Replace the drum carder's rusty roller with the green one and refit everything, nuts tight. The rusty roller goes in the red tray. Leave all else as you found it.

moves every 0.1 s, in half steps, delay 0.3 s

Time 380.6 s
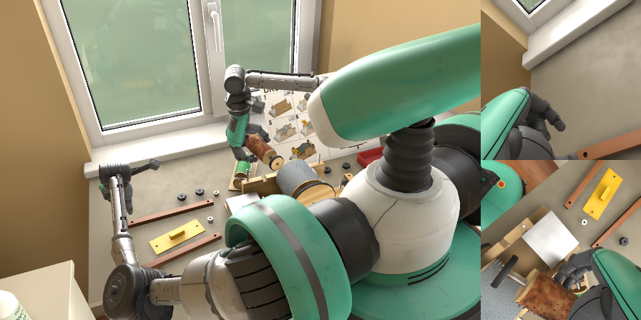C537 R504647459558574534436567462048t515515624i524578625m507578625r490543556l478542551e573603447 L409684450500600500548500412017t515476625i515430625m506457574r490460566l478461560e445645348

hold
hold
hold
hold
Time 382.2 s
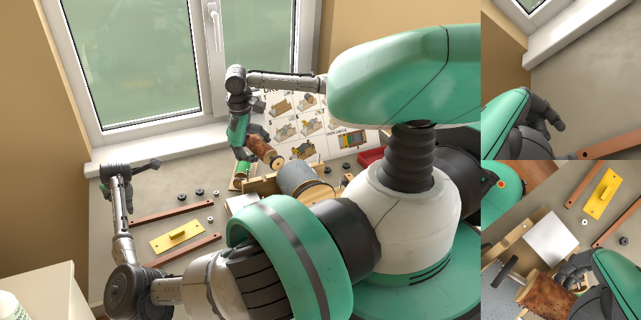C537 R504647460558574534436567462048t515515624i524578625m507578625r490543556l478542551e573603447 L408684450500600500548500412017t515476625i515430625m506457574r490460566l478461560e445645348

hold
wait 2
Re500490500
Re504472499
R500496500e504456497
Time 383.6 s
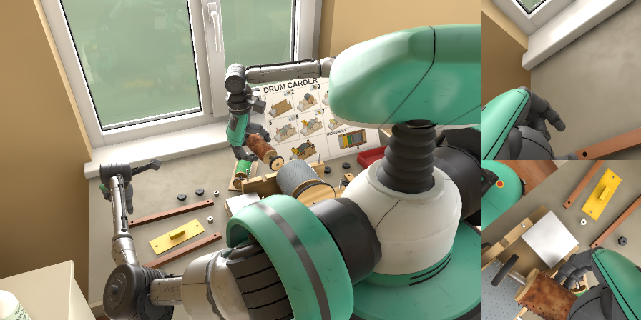C537 R504648460558574534436567462048t516515624i524578625m506578625r490543556l478542551e573587445 L408684450500600500548500412017t515476625i515430625m506457574r490460566l478461560e445645348

R528502507497502505500
R547506511497502507500
R560510514496504509500e577502519
R577514519492504512500t500522496i500489498m499489497e593502518
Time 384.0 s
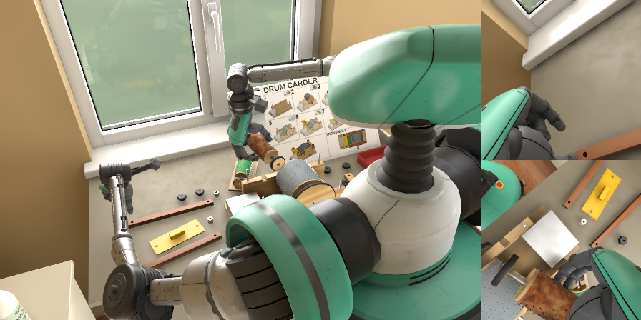C537 R506648461557576532435565462048t516515624i524578625m506578625r490543556l478542551e576587446 L408684450500600500548500412017t515476625i515430625m506457574r490460566l478461560e445645348

R588516523493504514500e607506513
R595518524493506516500e614518508
R598520523491506516500e614524500
R599518525491506516500e612522488 Le502498502
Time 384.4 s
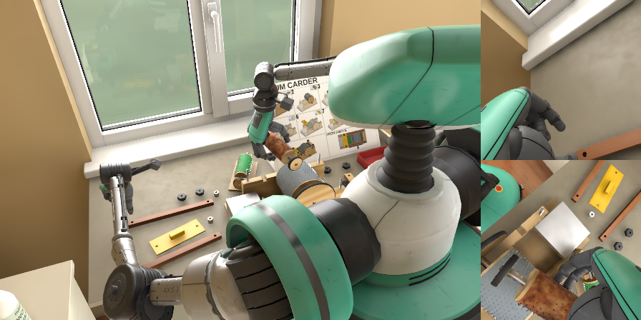C537 R522651465551582528428558461048t516515624i524578625m505578625r490543556l478542551e596588450 L408684451500600500548500412017t515476625i515430625m506457574r490460566l478461560e445645348

R599518525493506516500e606522479
R598522523493506514500e600528472
R597516525493506516500e595526465
R600520523491504514500e587528458
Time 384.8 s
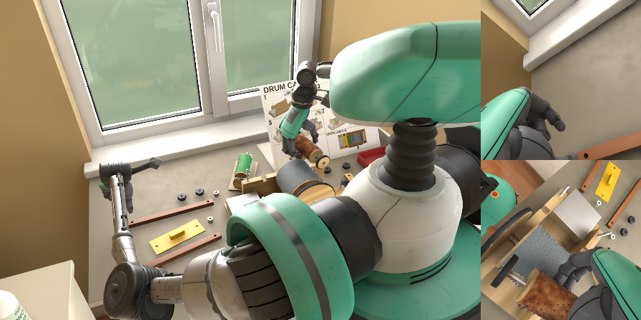C537 R543657470541589520420546461048t515515624i524578625m505578625r490543556l478542551e621594448 L409684450500600500548500412017t515476625i515430625m506457574r490460566l478461560e445645349

R600520523493504516500e579526456
R599518525493506516500
R598520523493506516500
R598518523495506515500
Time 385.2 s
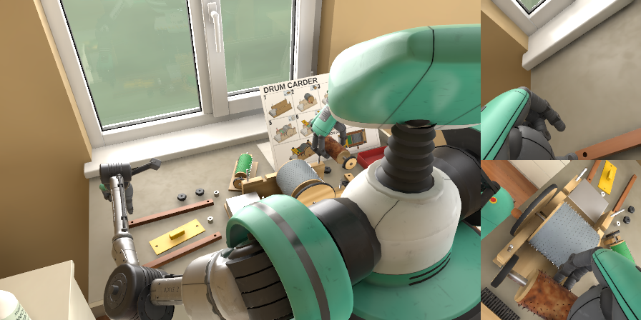C537 R564661476530594514414533462048t515515624i524578625m505578625r490543556l478542551e641599439 L409684451500600500548500412017t515476625i515430625m506457574r490460566l478461560e445645348

R601520525495506513500
R601520525493506516500
R598520523493506516500
R597520523495506515500
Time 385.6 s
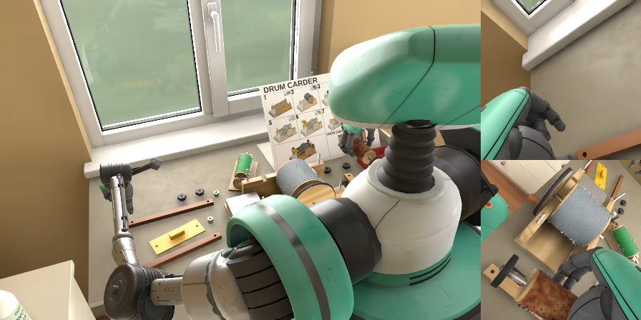C537 R585666481519598508409520465048t515515624i524578625m505578625r490543556l478542551e653604428 L409684450500600500548500412017t515476625i515430625m506457574r490460566l478461560e445645348

R594520522495504515500
R585522518496504513500
R568526515498504511500
R545530509497502507500
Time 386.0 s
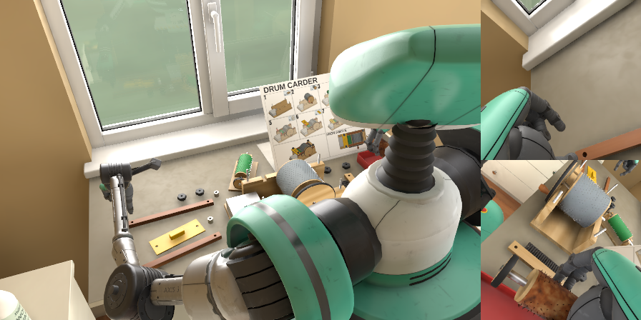C537 R606671487506600502406506468048t515515624i524578625m505578625r490543556l478542551e658606422 L409684450500600500548500412017t515476625i515430625m506457574r490460566l478461560e445645348

R524532505499502504500
R507526503
R502518500
R500508500t500522496m501490498
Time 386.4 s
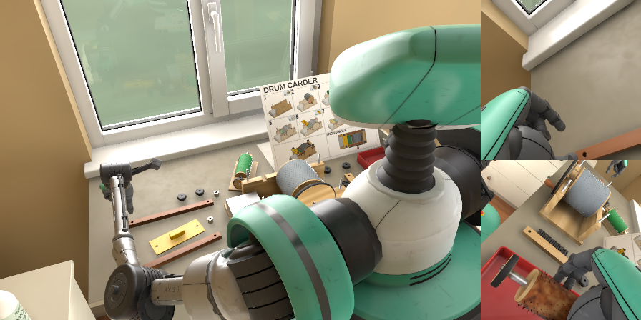C537 R616678489499600500405499470048t515515624i524578625m505578625r490543556l478542551e658607423 L409684450500600500548500412017t515476625i515430625m506457574r490460566l478461560e445645348

hold
hold
hold
hold
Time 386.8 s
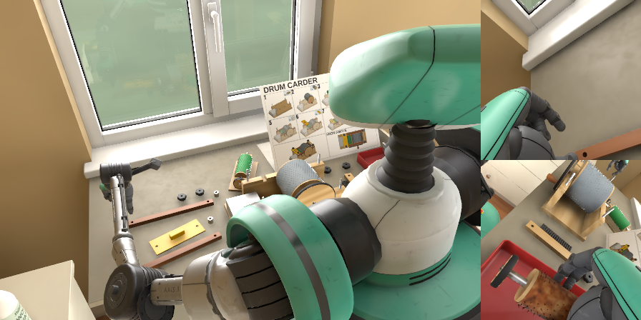C537 R616680490499600500405499470048t514515624i525578625m506578625r490543556l478542551e657607423 L409684450500600500548500412017t515476625i515430625m506457574r490460566l478461560e445645348

hold
R500496498
hold
R500496500
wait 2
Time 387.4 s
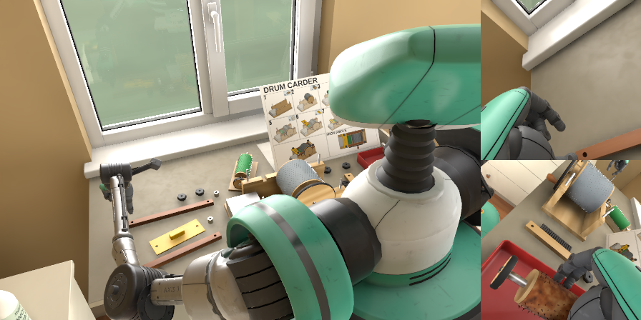C537 R616680490499600500405499470048t514515624i525578625m507578625r490543556l478542551e658607423 L409684450500600500548500412017t515476625i515430625m506457574r490460566l478461560e445645348

Rt503522496i498490499m499489497
R498502498
R493504497502500500500
R493506497504500501500
R493506497
R493506497502500502500
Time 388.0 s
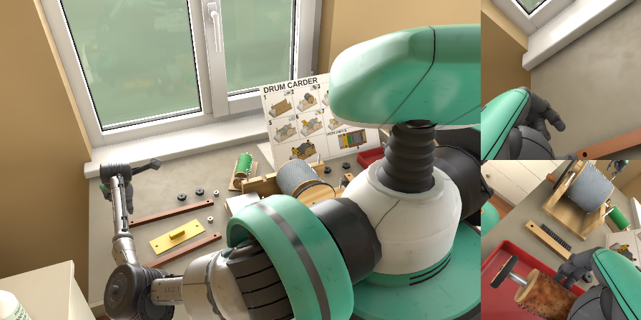C537 R616681490499600500405499470048t515515624i524578625m506578625r490543556l478542551e657607423 L409684450500600500548500412017t515476625i515430625m506457574r490460566l478461560e445645348

R493506497502500502500
R496506499
R498506498502500500500
R500506498
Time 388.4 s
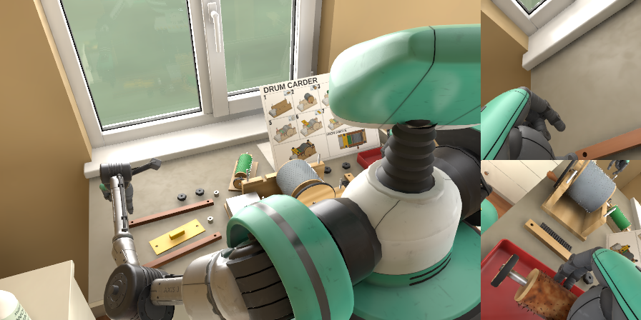C537 R614682489498600502405499470048t516515624i524578625m506578625r490543556l478542551e658608423 L409684450500600500548500412017t515476625i515430625m506457574r490460566l478461560e445645348

R500506500502500500500
R500508500
R500508500
R500508500t500522496i499489498
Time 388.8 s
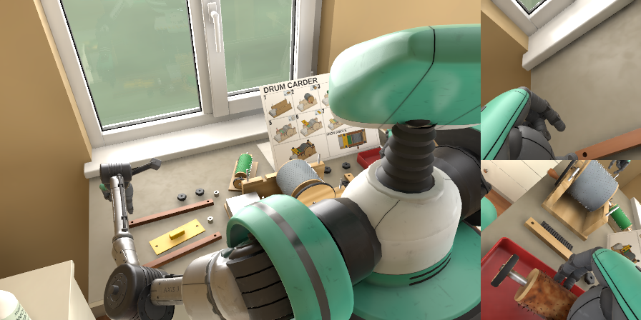C537 R613684489498600503405499470048t516515624i524578625m506578625r490543556l478542551e658608423 L409684450500600500548500412017t515476625i515430625m506457574r490460566l478461560e445645348

R500506500
R500508498
R500508498
R500508500
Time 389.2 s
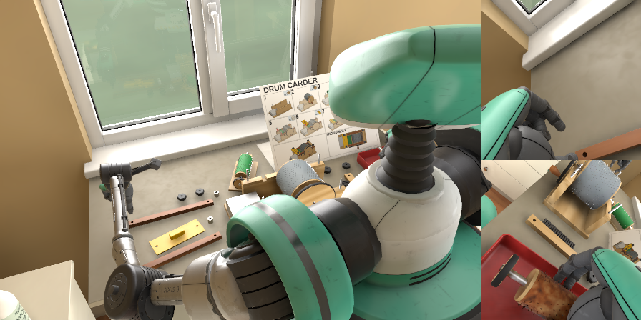C537 R613687489498600504405499470048t515515624i524578625m506578625r490543556l478542551e657608423 L409684450500600500548500412017t515476625i515430625m506457574r490460566l478461560e445645348

R500508500
R500508500
R500506500
R500506498
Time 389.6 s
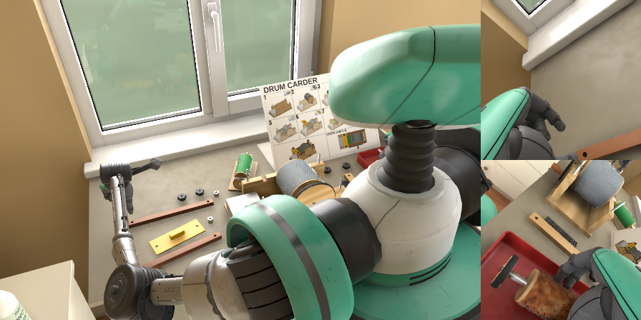C537 R613689489498600504405499470048t515515624i524578625m506578625r490543556l478542551e657609424 L409684450500600500548500412017t515476625i515430625m506457574r490460566l478461560e445645348

R500508498
R500508500
R502508500
R500508500
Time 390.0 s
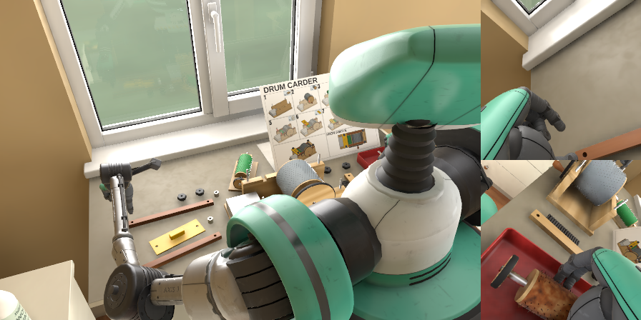C537 R613691489498600504405499470048t515515624i524578625m506578625r490543556l478542551e656609425 L409684450500600500548500412017t515476625i515430625m506457574r490460566l478461560e445645348

R500508500
R500496500
hold
hold
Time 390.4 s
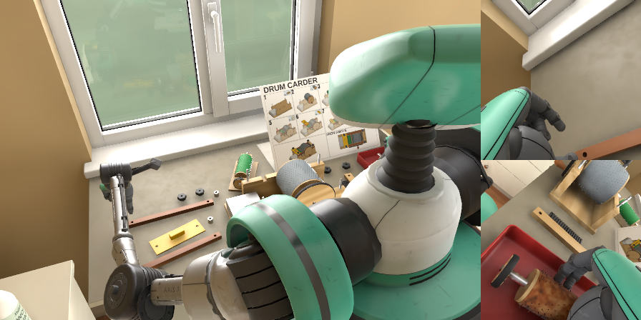C537 R613693489498600504405499470048t515515624i524578625m506578625r490543556l478542551e656609425 L409684450500600500548500412017t515476625i515430625m506457574r490460566l478461560e445645348

hold
R500498498
hold
Rt501511499i500495500m500494499
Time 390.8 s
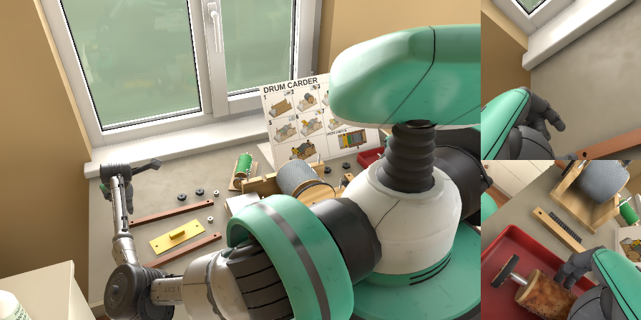C537 R613692489498600504405499470048t515515624i524578625m506578625r490543556l478542551e656609425 L409684451500600500548500412017t515476625i515430625m506457574r490460566l478461560e445645348

Rt501500500i500499500m500499500
Rt500499500i500501500m500501500
Rt500499500i500502500m500502500
Rt500499500i500502500m500502500
Rt500498500i500503500m500503500
R500500500t500495500i500505500m500505500r500498504l501498502
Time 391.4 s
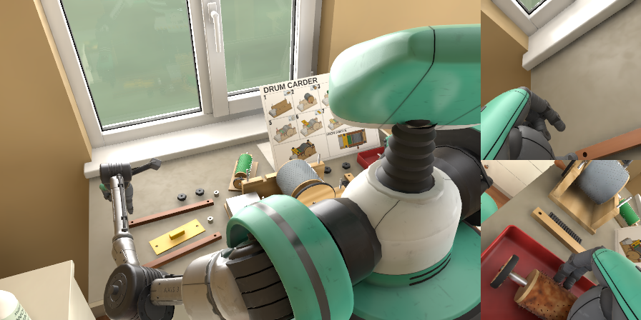C537 R613692489498600504405499470052t515512624i524580625m506580625r490543556l478542551e656609425 L409684450500600500548500412017t515476625i515430625m506457574r490460566l478461560e445645348

Rt500496500l501497503
Rr500498507l500498505
hold
Rl500499503
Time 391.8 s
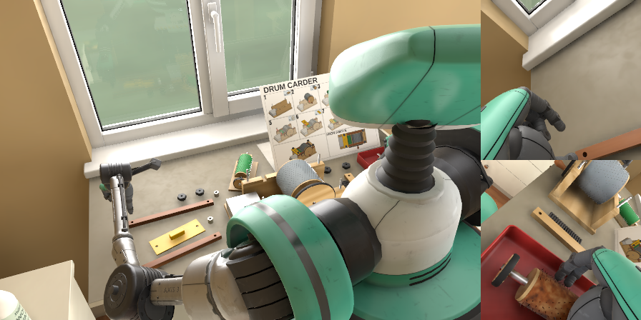C537 R613692489498600504405499470060t515509625i524584625m506584625r490541559l479540553e656609425 L409684450500600500548500412017t515476625i515430625m506457574r490460566l478461560e445645348

Rr500500502l501500502
Rr500500502l501500502
Rr500500502
Rl500500501
Rl500500501
hold
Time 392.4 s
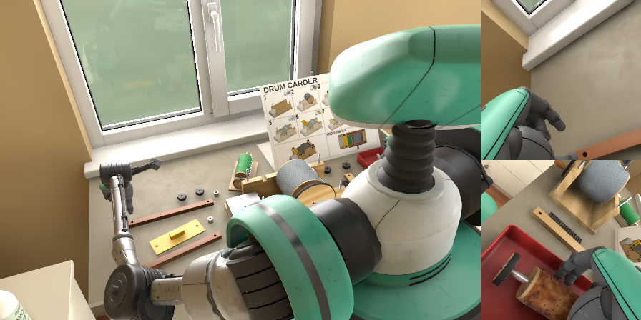C537 R613692489498600504405499470062t515508624i524585625m506585625r490541566l479539559e656609425 L409684450500600500548500412017t515476625i515430625m506457574r490460566l478461560e445645348

hold
hold
R502500500
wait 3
E509503
E532511
E563522
E589531
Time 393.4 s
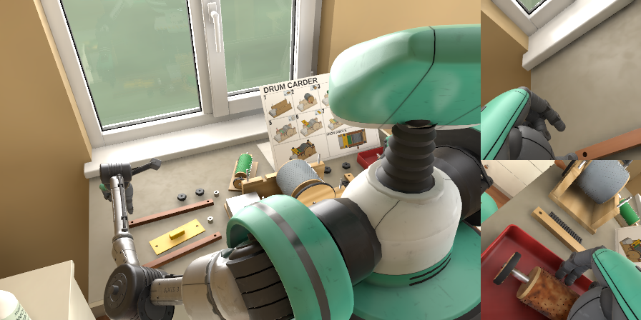C537 R614692489498600504405499470062t515508624i524585625m506585625r490541566l479539559e656609425 L409684450500600500548500412017t515476625i515430625m506457574r490460566l478461560e445645348

E597533
E582528
E552518
hold
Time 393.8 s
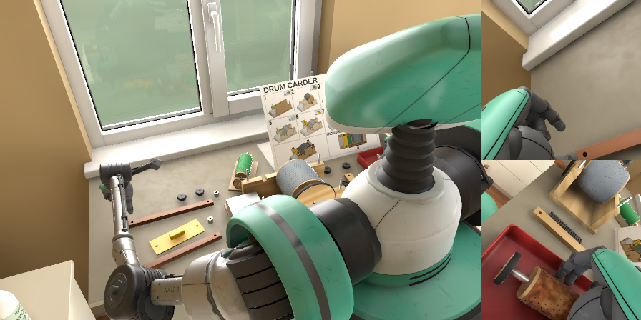C537 R614692489498600504405499470062t515508624i524585625m506585625r490541566l479539559e656609425 L409684450500600500548500412017t515476625i515430625m506457574r490460566l478461560e445645348

hold
hold
hold
hold
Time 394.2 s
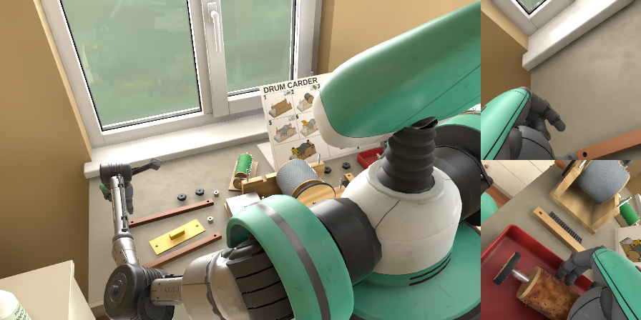C537 R614692489498600504405499470062t515508624i524585625m506585625r490541566l479539559e656609425 L409684450500600500548500412017t515476625i515430625m506457574r490460566l478461560e445645348

hold
R498486499
R498472499
R496456499500502500500
R492448499
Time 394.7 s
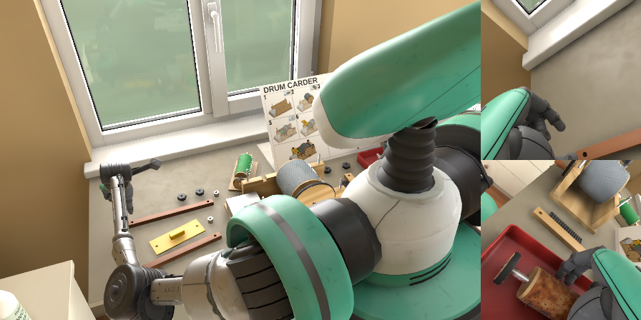C537 R613691489498600504405499470062t515508624i524585625m506585625r490541566l479539559e656609425 L409684450500600500548500412017t515476625i515430625m506457574r490460566l478461560e445645348

R475450500500504500500
R455460502498506499500
R433470506498508499500
R415476510499510502500
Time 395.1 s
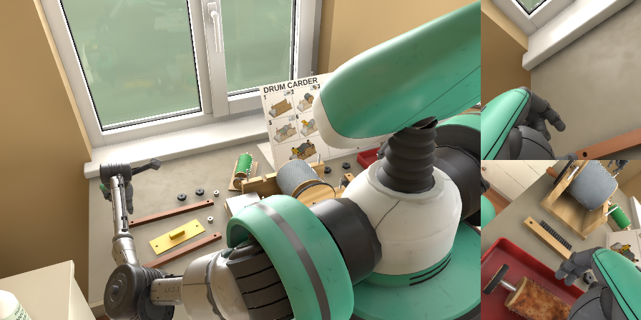C537 R611681489498600504404500472062t515508624i524585625m506585625r490541566l479539559e658607422 L409684450500600500548500412017t515476625i515430625m506457574r490460566l478461560e445645348

R405482509499512502500
R399488507498510499500
R397494507500510500500
R396496509500512500500e466496535
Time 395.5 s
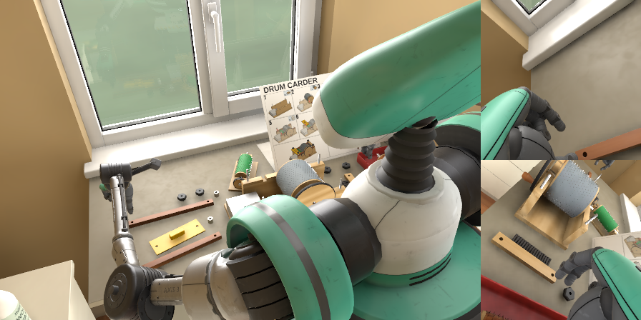C537 R594676490499600503402499479062t515508624i524585625m506585625r490541566l479539559e655607426 L409684450500600500548500412017t515476625i515430625m506457574r490460566l478461560e445645348

R396496509500512500500e458496539
R396498509500510500500e454496540
R399500508499510502500e450496539
R399500508501512503500
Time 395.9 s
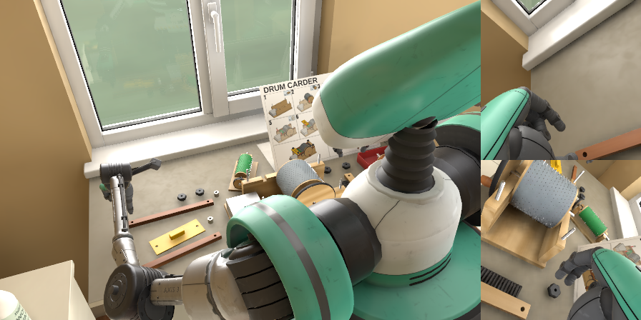C537 R571675492500600502401500487062t515508624i524585625m506585625r490541566l479539559e647607434 L409684450500600500548500412017t515476625i515430625m506457574r490460566l478461560e445645348

R399498508502512501500
R399500508500510500500
R396498509500510500500e428494534
R396498509500512500500e423492532
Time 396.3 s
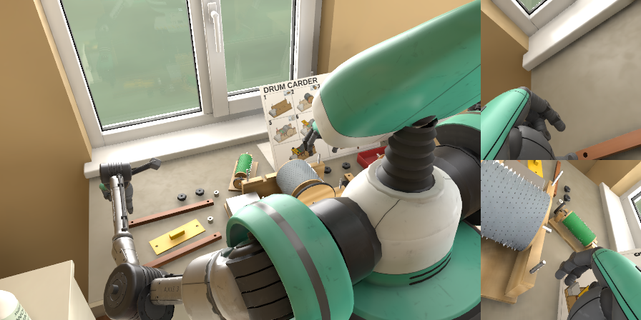C537 R549675493500600502400500495062t515508624i524585625m506585625r490541566l479539559e635606443 L409684450500600500548500412017t515476625i515430625m506457574r490460566l478461560e445645348

R396498509502512501500e423496526
R399500508502510501500e417500522
R399498508499510502500e413498516
R401498508499512502500
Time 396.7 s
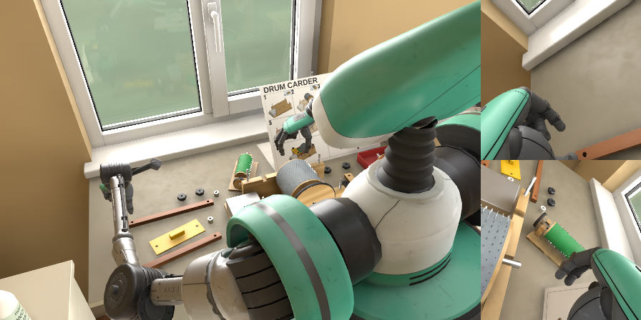C537 R526675494501600501400501504062t515508624i524585625m506585625r490541566l479539559e618606450 L409684450500600500548500412017t515476625i515430625m506457574r490460566l478461560e445645348

R405500507502512501500
R413504508502510501500
R431508507502508501500
R450512505502506501500
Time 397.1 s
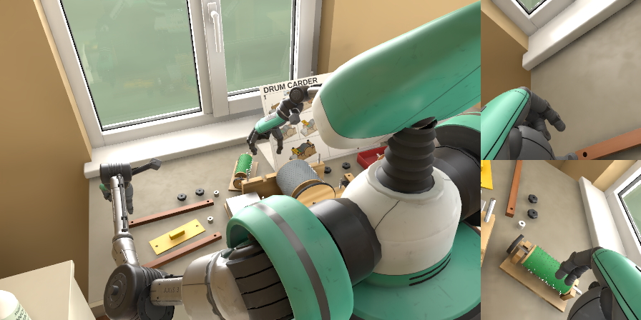C537 R504675495501600500401501512062t515508624i524585625m506585625r490541566l479539559e598606452 L409684450500600500548500412017t515476625i515430625m506457574r490460566l478461560e445645348

R472514503
R487514502500502500500
R496508501
hold
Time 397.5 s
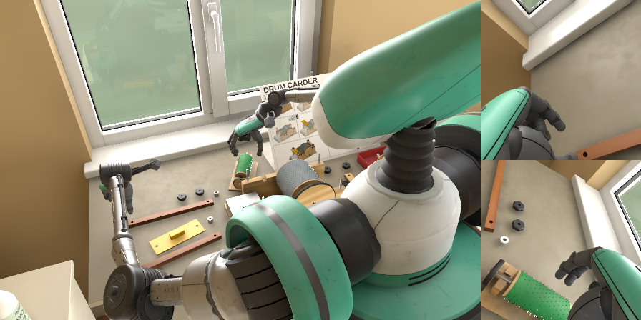C537 R492677496500600500401500516062t515508624i524585625m506585625r490541566l479539559e586609451 L408684450500600500548500412017t515476625i515430625m506457574r490460566l478461560e445645348

hold
hold
R496502494
R491504489502498501500
R492506487500496500500
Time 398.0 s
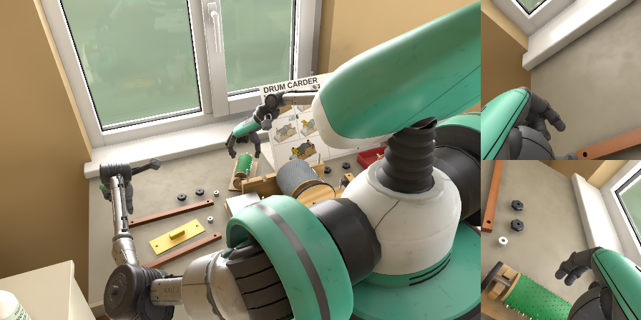C537 R492679496501600500401501517062t515508624i524585625m506585625r490541566l479539559e585610451 L409684450500600500548500412017t515476625i515430625m506457574r490460566l478461560e445645348

R493504489500496500500
R496502494
hold
hold
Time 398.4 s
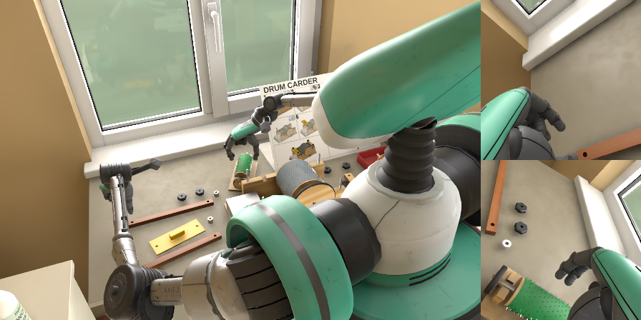C537 R490680494500600500401500514062t515508624i524585625m506585625r490541566l479539559e584610450 L409684450500600500548500412017t515476625i515430625m506457574r490460566l478461560e445645348

R502516501
R502532501e490512497
R500542500
R500542500
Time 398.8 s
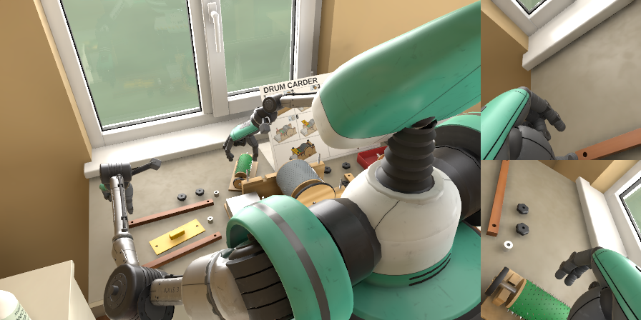C537 R490681494500600500401500515062t515508624i524585625m506585625r490541566l479539559e584611450 L409684450500600500548500412017t515476625i515430625m506457574r490460566l478461560e445645348

R503536499
R502522501
R500512500
hold
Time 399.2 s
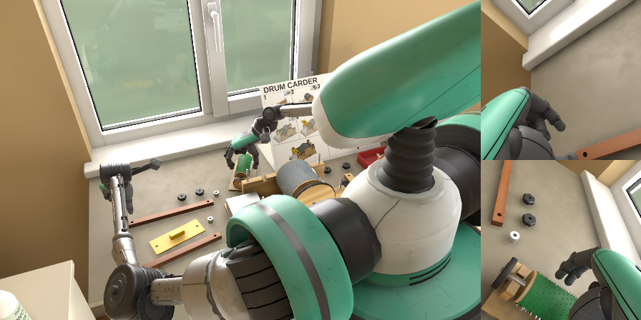C537 R490690494500600500401500515062t515508624i524585625m506585625r490541566l479539559e582616449 L408684450500600500548500412017t515476625i515430625m506457574r490460566l478461560e445645348

hold
hold
Rt500505500i500495500m500495500
hold
Ri500495500m500495500
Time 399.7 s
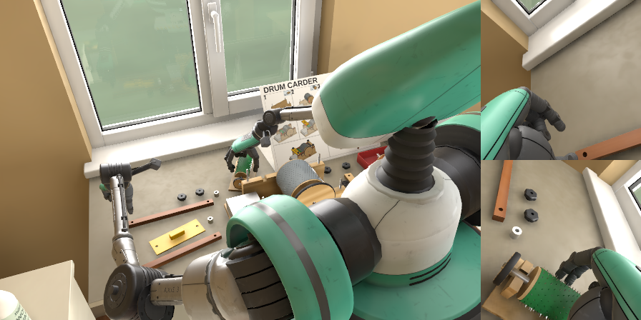C537 R490691494500600500401500515062t515508624i524585625m506585625r490541566l479539559e581617449 L409684450500600500548500412017t515476625i515430625m506457574r490460566l478461560e445645348

Rt500504500i499500500m501500500
Rt500504500i500501500
Rt500504500i500501500
Rt500502500i500498500m500498500
Rt501510499i500493500m499493499r500500498l500501498
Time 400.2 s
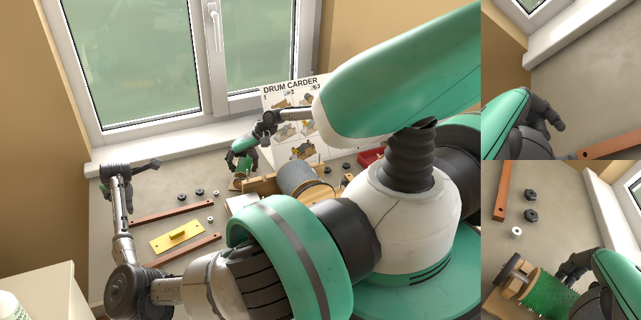C537 R490691494500600500401500515052t515514625i524582625m507582625r490541566l479539559e581617449 L408684450500600500548500412017t515476625i515430625m506457574r490460566l478461560e445645348

Rt501518497i499489499m499489498r500500497l501500497
Rt501521496i499489499m500489497l501500497
Rt501522495i499488498m500488497r500500497l501501497
Rr500500497l500500498
Rl500500498
Rr499500497l500500498
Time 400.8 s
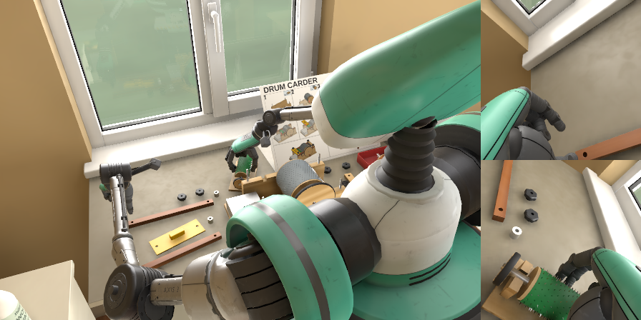C537 R490691494500600500401500515048t515516624i524579625m506580625r490541562l479540555e581617449 L409684450500600500548500412017t515476625i515430625m506457574r490460566l478461560e445645348

hold
R501490498
R501474498r500501498l500501498
R500454500
R500438500
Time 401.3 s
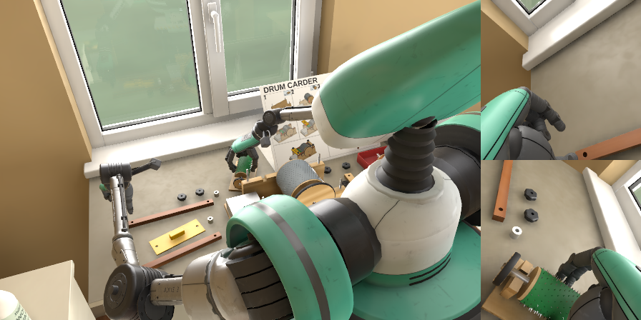C537 R490691494500600500401500515048t515516624i524579625m506580625r490540559l479540553e581617449 L408684450500600500548500412017t515476625i515430625m506457574r490460566l478461560e445645348

R498432499499496496500t502522496r500501499l500501499
R497436497497490489500e480464498
R496440494497486484500e466466493
R494442492499484483500r500501499e463468492
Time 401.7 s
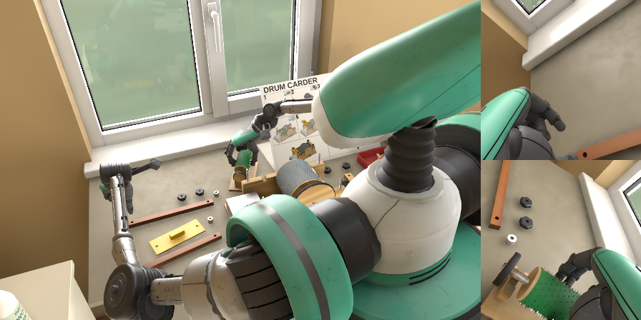C537 R490680494501600500401501513048t515516624i524579625m506579625r490541557l478541551e583611450 L409684450500600500548500412017t515476625i515430625m506457574r490460566l478461560e445645348

R494444487500482481500
R495446482500482481500
R493448475500484481500
R493452470500484481500
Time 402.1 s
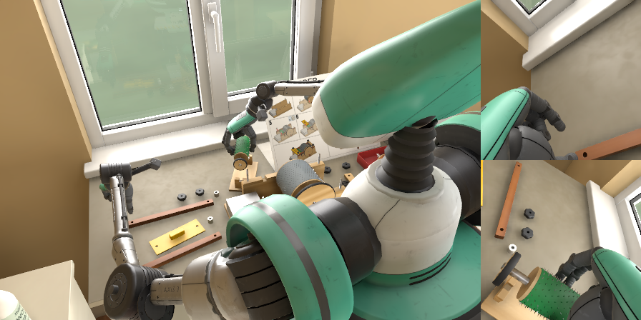C537 R490669493513599500401512503048t515516624i524579625m506579625r490542556l478541551e576604448 L408684450500600500548500412017t515476625i515430625m506457574r490460566l478461560e445645348

R493458464500482481500
R493464458502482482500
R491472451504484482500
R490478446504484482500
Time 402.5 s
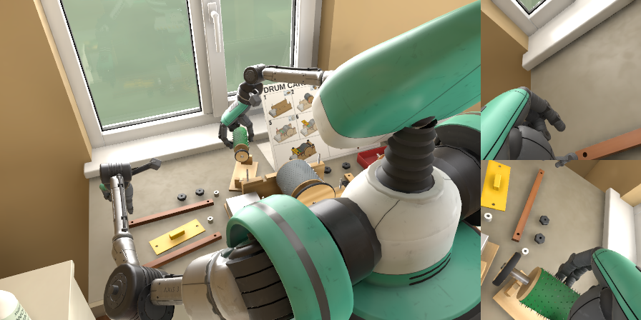C537 R489659487526596503404526491048t515516624i524579625m506579625r490543556l478541551e569599445 L409684450500600500548500412017t515476625i515430625m506457574r490460566l478461560e445645348

R492486445504482482500
R490492444504482482500
R490496444504484482500e476482484
R490498444505484483500e474480483
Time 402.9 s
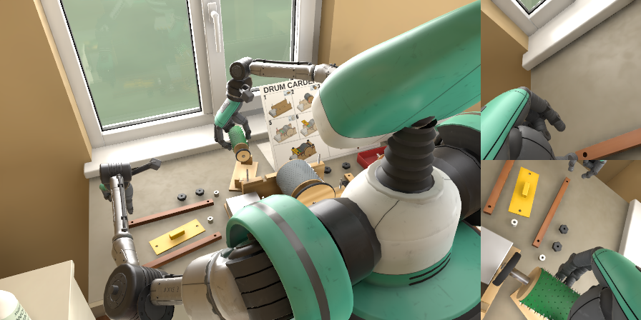C537 R488653477538592510411540479048t515516624i524579625m506579625r490543556l478541551e565594443 L409684450500600500548500412017t515476625i515430625m506457574r490460566l478461560e445645348

R491500443505484483500
R491498443505482483500
R491500443505482483500
R492500445507484483500
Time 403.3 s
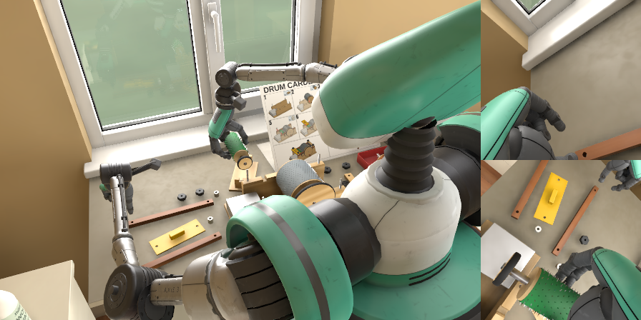C537 R487653465548585519420552470048t515516624i524579625m506579625r490543556l478541551e560591439 L408684450500600500548500412017t515476625i515430625m506457574r490460566l478461560e445645348

R494500452507486485500e481504488
R495498463506490489500e486510491 Le500504500
R497500476504494493500e492508493
hold
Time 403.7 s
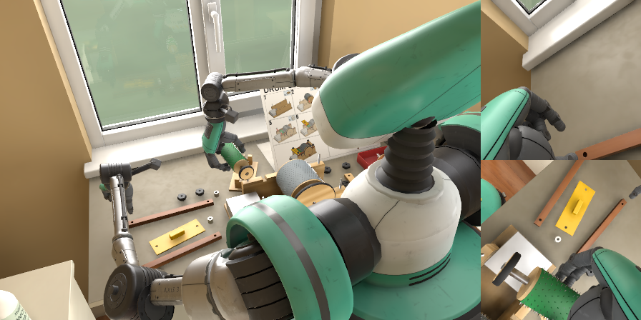C537 R486653454556577531432563464048t515516624i524579625m506579625r490543556l478541551e555590436 L408684450500600500548500412017t515476625i515430625m506457574r490460566l478461560e445645348

hold
hold
hold
B498500495
